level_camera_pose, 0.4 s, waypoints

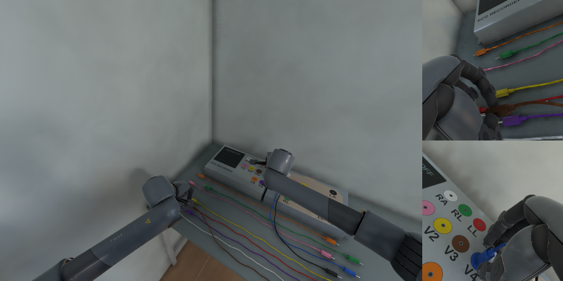R 255 580 543, 4 99 12, 32 -13 94, 23, tips 17 27 123, 25 67 125, 6 67 125, -13 40 65. L -96 601 385, 7 100 -7, -20 -5 -98, 0, tips 16 -34 107, 25 -57 110, 6 -45 64, -14 -43 57. Base. Camera 667, 0 61 80, 100 0 0
R564645386504599512532487594023t500500500i500500500m500500500r500500500 L476650346507600493480495402000t500500500i500500500m500500500r500500500 B500500500

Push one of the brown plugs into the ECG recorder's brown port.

R561632383503599514533486593022r500500501 L490641353526593474473481405000t502495498i500506496
